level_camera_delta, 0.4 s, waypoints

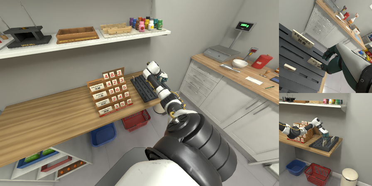R 198 551 675, 5 100 2, 90 -5 42, 18, tips 15 30 125, 23 63 125, 6 64 125, -10 40 66, -22 39 59. Base. Head -45 46. Camera 686, 0 72 69, 100 0 0

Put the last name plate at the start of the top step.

R499527500500500500492t500505500i500496500m500495500r500500500l501500500 B500500500 E501500
